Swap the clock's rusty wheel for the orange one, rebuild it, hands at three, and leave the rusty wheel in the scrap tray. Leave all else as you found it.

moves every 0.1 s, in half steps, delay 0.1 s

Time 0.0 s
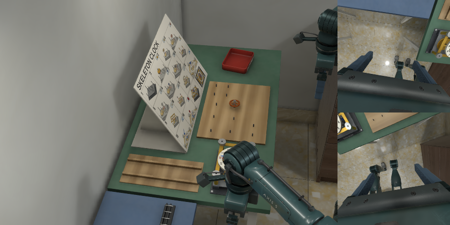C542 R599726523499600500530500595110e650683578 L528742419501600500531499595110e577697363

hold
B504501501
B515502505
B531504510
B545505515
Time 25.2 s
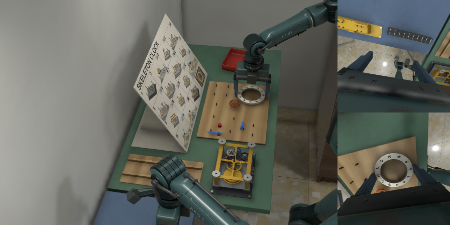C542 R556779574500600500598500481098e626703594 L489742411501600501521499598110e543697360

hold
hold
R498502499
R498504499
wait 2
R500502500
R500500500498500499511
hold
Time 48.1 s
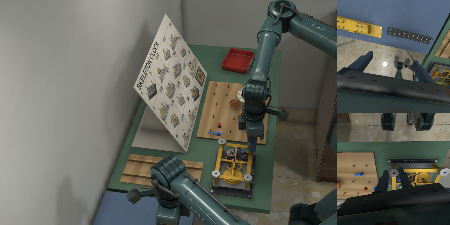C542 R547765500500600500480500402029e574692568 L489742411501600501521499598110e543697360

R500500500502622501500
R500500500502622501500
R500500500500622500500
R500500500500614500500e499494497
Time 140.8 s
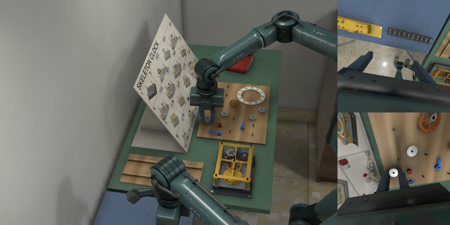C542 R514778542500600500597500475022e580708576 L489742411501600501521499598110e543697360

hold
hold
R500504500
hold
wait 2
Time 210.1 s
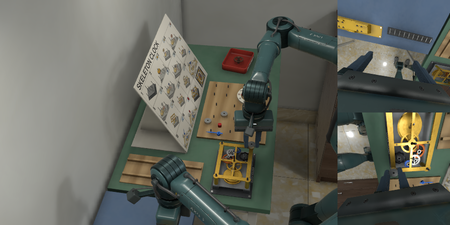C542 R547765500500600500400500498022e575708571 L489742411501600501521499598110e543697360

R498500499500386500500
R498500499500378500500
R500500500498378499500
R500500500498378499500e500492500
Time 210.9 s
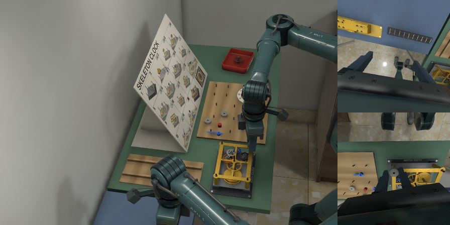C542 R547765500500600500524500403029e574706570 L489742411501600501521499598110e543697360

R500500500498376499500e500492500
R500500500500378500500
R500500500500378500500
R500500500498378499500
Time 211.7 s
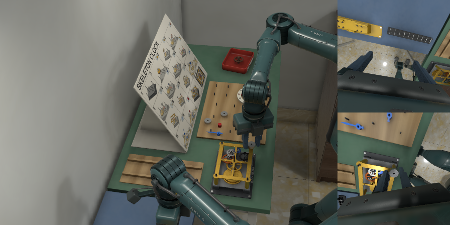C542 R547766500500600500594500535029e574704570 L489742411501600501521499598110e543697360

R500500500500378500500
R500500500500378500500
R500500500498378499500e498492499
R500500500499378497500
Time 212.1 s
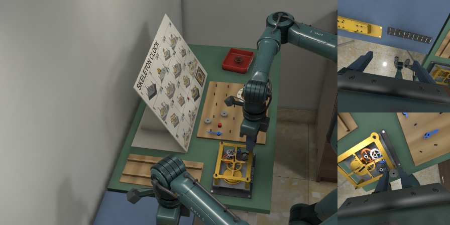C542 R547765500499600500531500595029e574704570 L489742411501600501521499598110e543697360

R500500500500378500500
R500500500500378500500
R500500500500386500500
R500500500500428500500
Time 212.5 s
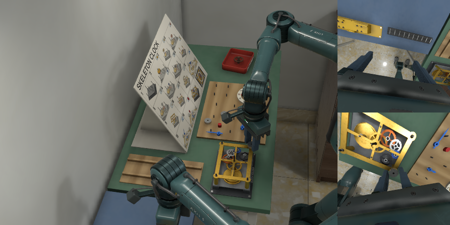C542 R547765500500600500437500577029e574703570 L489742411501600501521499598110e543697360

R500500500500472500500
hold
hold
R500500500500532500471
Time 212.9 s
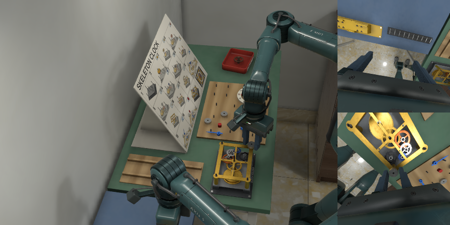C542 R547765500500600500421500562029e574703570 L489742411501600501521499598110e543697360

R500500500500566500500e498498499
R500500500500594500500
R499500502502612501500
R499500502502620501500
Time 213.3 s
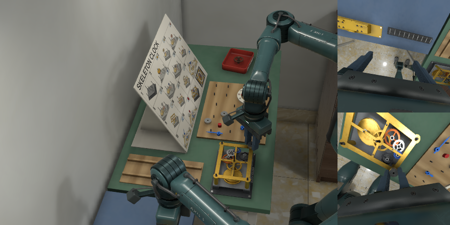C542 R547765500500600500463500593022e574703570 L489742411501600501521499598110e543697360

R499500502502622501500e498498499
R499500502502622501500
R499500502502624501500
R499500502502622501500
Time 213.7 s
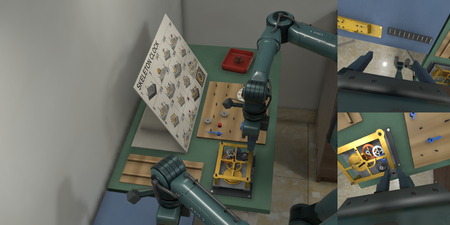C542 R547765500500600500539500592022e574704570 L489742411501600501521499598110e543697360

R499500502502622501500
R499500502502622501500e498496499
R499500502502622501500
R499500502502622501500
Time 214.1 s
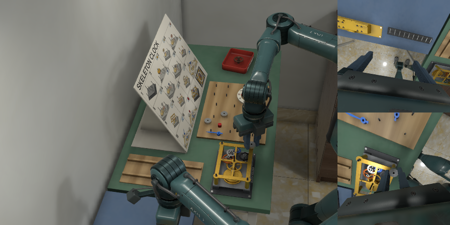C542 R547765500500600500599500516022e574704570 L489742411501600501521499598110e543697360

R499500502502622501500
R499500502502622501500
R499500502502622501500
R499500502502624501500e500500500
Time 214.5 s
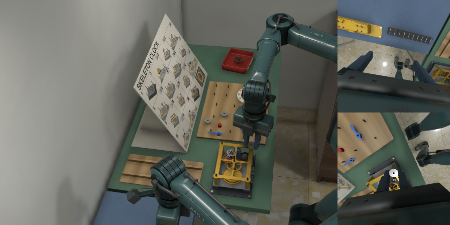C542 R547765500500600500581500442022e574706570 L489742411501600501521499598110e543697360

R499500502502624501500
R499500502502622501500
R499500502502622501500
R500500500502622501500e498498499
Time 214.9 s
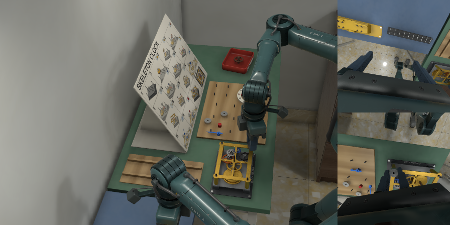C542 R547765500500600499505499400022e575707570 L489742411501600501521499598110e543696360

R500500500503622499500
R500500500503622499500
R500500500500622500500
R500500500500622500500
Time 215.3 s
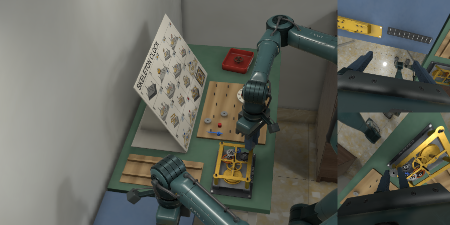C542 R547766500500600500425500434022e575707570 L489742411501600501521499598110e543697360

R500500500502614501500
R500500500502572501500e498496499
R500500500500528500500
hold
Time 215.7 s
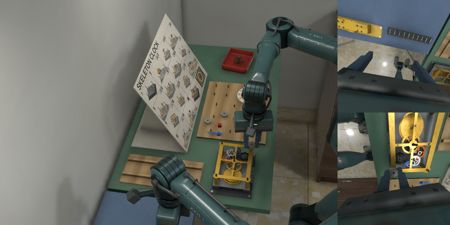C542 R547766500500600500400500504022e575708570 L489742411501600501521499598110e543697360

hold
R500500500500468500510
R500500500500434500507
R500500500500406500500
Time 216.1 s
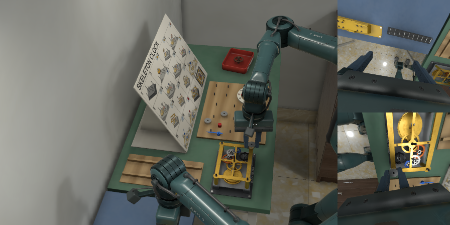C542 R547765500500600500401500490030e575708570 L489742411501600501521499598110e543697360

R500500500498388499500
R500500500498380499500
R500500500500378500500e498488499
R500500500500378500500
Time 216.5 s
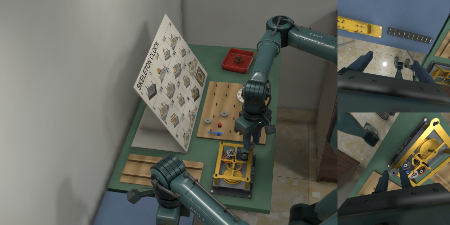C542 R547766500500600499439500421029e575707570 L489742411501600501521499598110e543697360

R500500500500378500500
R500500500500378500500
R500500500500376500500
R500500500498378499500
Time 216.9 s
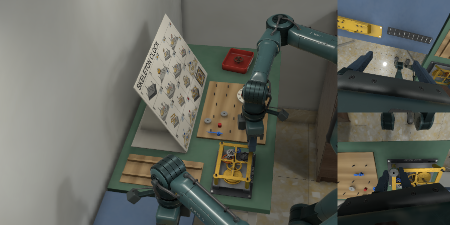C542 R547766500500600500524500403029e574706570 L489742411501600501521499598110e543697360

R500500500498378499500e500490500
R500500500500378500500
R500500500500378500500
R500500500500378500500
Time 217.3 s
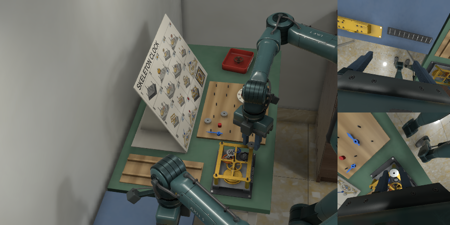C542 R547766500500600500591500458029e574705570 L489742411501600501521499598110e543697360

R500500500500378500500
R500500500500378500500
R500500500500378500500e500494500
R500500500500378500500
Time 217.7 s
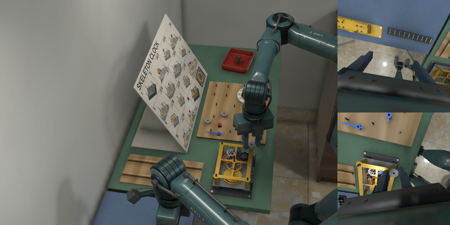C542 R547766500500600500589500545029e574704570 L489742411501600501521499598110e543697360

R500500500501378498500
R500500500499378497500
R500500500498378499500e499494502
R500500500500378500500
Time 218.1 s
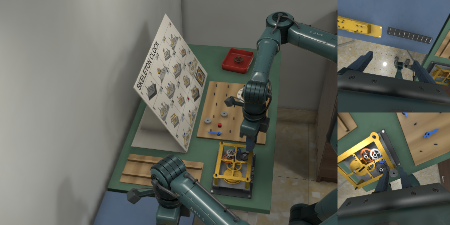C542 R547766500500600500521500598029e574704570 L489742411501600501521499598110e543697360

R500500500500376500500
R500500500500378500500
R500500500500386500500
R500500500500428500500
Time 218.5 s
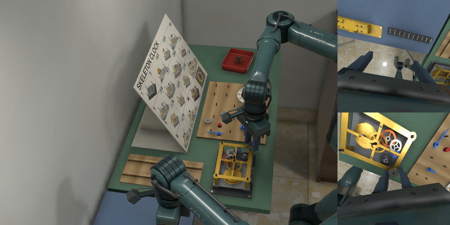C542 R547766500500600500445500583029e574703570 L489742411501600501521499598110e543697360

hold
R500500500500496500500
hold
hold
R500500500500532500471e501496498
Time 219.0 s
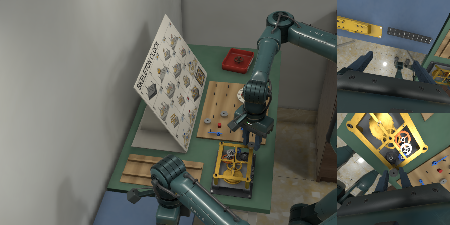C542 R547766500500600500421500562029e574703570 L489742411501600501521499598110e543697360

R500500500500566500500
R500500500500594500500
R500500500500612500500
R500500500500620500500e498500499
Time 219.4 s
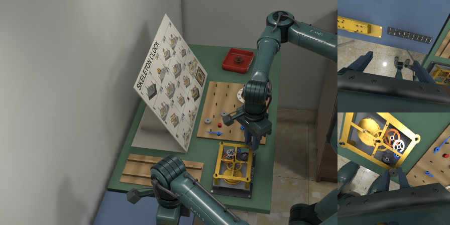C542 R547766500500600500463500593022e574704570 L489742411501600501521499598110e543697360

R500500500500622500500
R499500502500622500500
R499500502502622501500
R499500502502622501500e498496499
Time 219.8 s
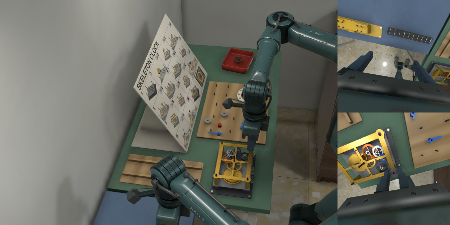C542 R547766500500600500549500587022e574704570 L489742411501600501521499598110e543697360

R500500500502622501500
R500500500500622500500
R500500500500624500500
R499500502502622501500
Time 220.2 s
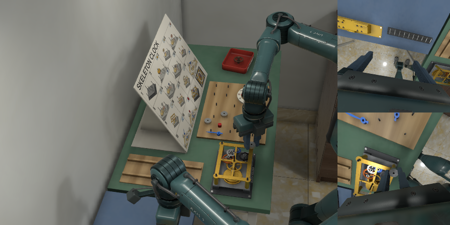C542 R547766500500600500596500527022e574704570 L489742411501600501521499598110e543697360

R499500502502622501500
R499500502502622501500e500502500
R500500500502622501500
R500500500502622501500
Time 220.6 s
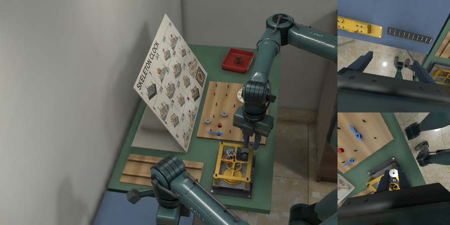C542 R547766500500600500574500433022e574706570 L489742411501600501521499598110e543696360

R500500500502622501500e501500503
R500500500502622501500
R500500500502622501500
R500500500502622501500
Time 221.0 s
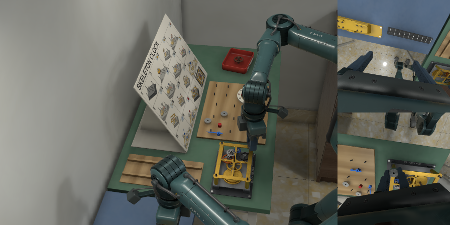C542 R547766500500600500494500400022e575707570 L489742411501600501521499598110e543697360

R500500500502624501500
R500500500500624500500e500498500
R500500500500622500500
R500500500500622500500
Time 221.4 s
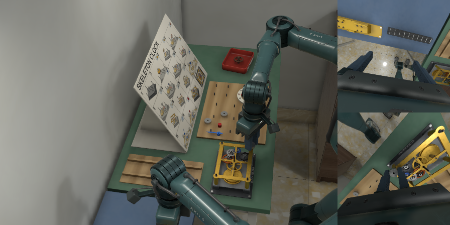C542 R547766500500600500418500443022e575707570 L489742411501600501521499598110e543697360

R500500500500614500500
R500500500500572500500
R500500500500528500500
hold
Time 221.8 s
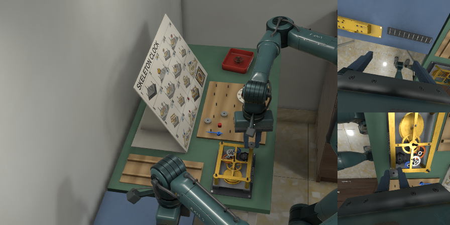C542 R547766500500600499400500505022e575708571 L489742411501600501521499598110e543697360

hold
R500500500500468500510
R500500500500434500507
R500500500500406500500
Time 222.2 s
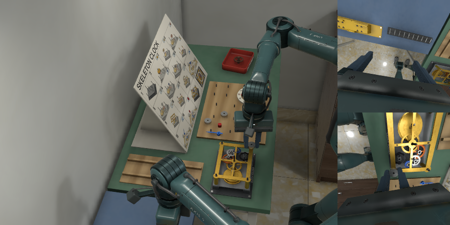C542 R547766500500600499400500497023e575708571 L489742411501600501521499598110e543697360

R500500500500388500500e498488499
R500500500500380500500
R500500500500378500500
R500500500500378500500
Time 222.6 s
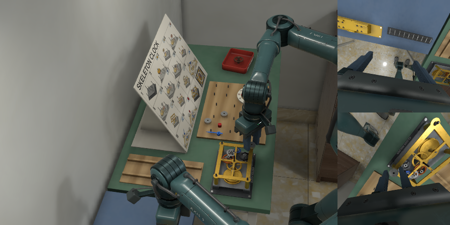C542 R547766500500600500439500421029e575707570 L489742411501600501521499598110e543697360

R500500500500378500500
R500500500500378500500
R500500500500378500500e498490496
R500500500500378500500
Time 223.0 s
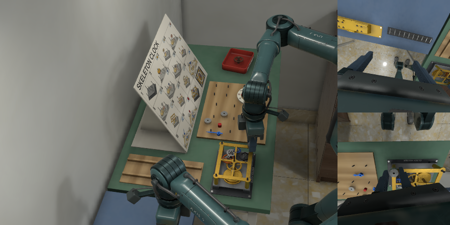C542 R547766500500600500524500403029e574706570 L489742411501600501521499598110e543697360

R500500500498376499500
R500502500499378497500
R499500502500378500500
R500498500500378500500
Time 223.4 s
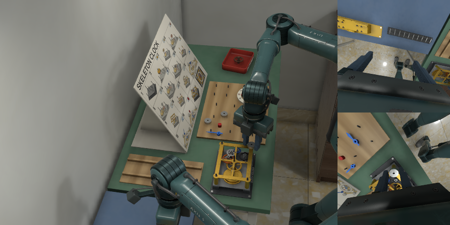C542 R547766500500600500586500448029e574705570 L489742411501600501521499598110e543697360

R500500500500378500500
R500500500500378500500e498490499
R500500500500378500500
R500498500499378497500
